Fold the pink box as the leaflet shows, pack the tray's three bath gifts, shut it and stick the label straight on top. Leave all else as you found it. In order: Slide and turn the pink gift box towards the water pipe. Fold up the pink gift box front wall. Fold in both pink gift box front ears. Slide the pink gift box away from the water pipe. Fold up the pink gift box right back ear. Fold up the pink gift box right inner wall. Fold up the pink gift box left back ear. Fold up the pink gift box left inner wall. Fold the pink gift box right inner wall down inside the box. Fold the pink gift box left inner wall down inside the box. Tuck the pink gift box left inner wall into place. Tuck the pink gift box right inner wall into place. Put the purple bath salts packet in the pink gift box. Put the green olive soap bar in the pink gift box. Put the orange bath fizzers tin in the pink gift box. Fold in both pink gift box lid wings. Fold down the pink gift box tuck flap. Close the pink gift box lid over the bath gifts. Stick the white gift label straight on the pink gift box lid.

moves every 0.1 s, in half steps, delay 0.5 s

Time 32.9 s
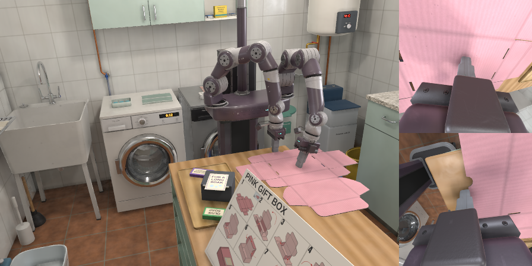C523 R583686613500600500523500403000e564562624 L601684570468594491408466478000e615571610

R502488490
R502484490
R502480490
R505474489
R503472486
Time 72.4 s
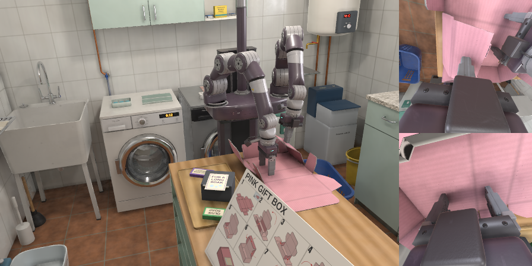C523 R564686568499600500525500403083e546568598 L589661586483598496405483475000e602548630

hold
hold
hold
L500502498
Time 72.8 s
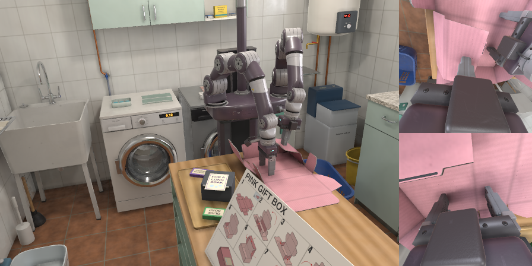C523 R564686568499600500525500403083e546568598 L587663585480598495405480475000e601550628

L506496499500500498500
L535474508502500490500
L568456517505500481500
L597458524506500477500
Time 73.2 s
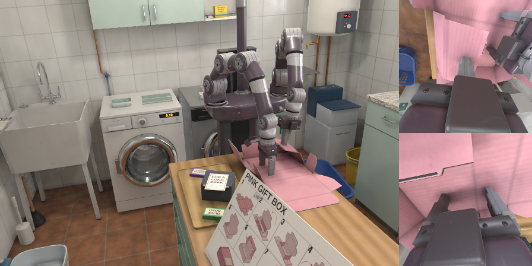C523 R564686568499600500525500403083e546568598 L587663585480598495405479475000e601550628

R499514504498504500503 L613464527506500477500
R502488507498518500500 L615460528507500481500
R505464514500538500505 L600452522505508487528
R511458521498562500500 L562450501503534495500
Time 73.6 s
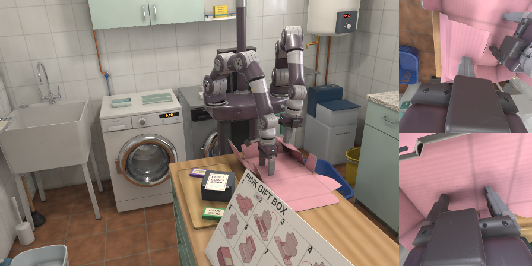C523 R564686568500600500525500403083e546568598 L591659586484599496404484475000e602548629

R514474528499578498503 L525458475502562500540
R514490528500586498500 L498478456503576503530
R515496524502590499500 L486494447503580503533
R514498526502590500500 L480500446503582505500
